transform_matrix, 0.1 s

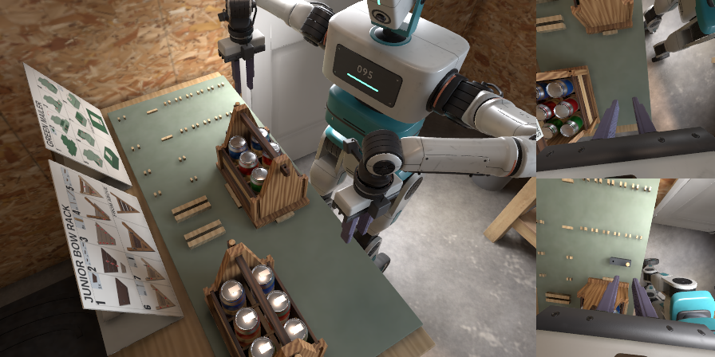R 278 -332 221, 1 1 -100, -97 23 -1, 30. L 450 241 241, 0 0 -100, -97 23 0, 32. Base. Camera 883 425 967, -43 -46 -78, -73 68 0
right matrix: -0.231 -0.973 0.007 0.278 -0.973 0.231 0.008 -0.332 -0.009 -0.005 -1.000 0.221; gripper: 0.030
left matrix: -0.227 -0.974 0.001 0.450 -0.974 0.227 0.000 0.241 0.000 -0.001 -1.000 0.241; gripper: 0.032
base: 0.000 0.000 0.000

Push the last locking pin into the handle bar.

right matrix: -0.230 -0.973 0.002 0.271 -0.973 0.230 0.003 -0.336 -0.003 -0.001 -1.000 0.168
left matrix: -0.227 -0.974 0.002 0.450 -0.974 0.227 0.001 0.241 -0.001 -0.001 -1.000 0.241
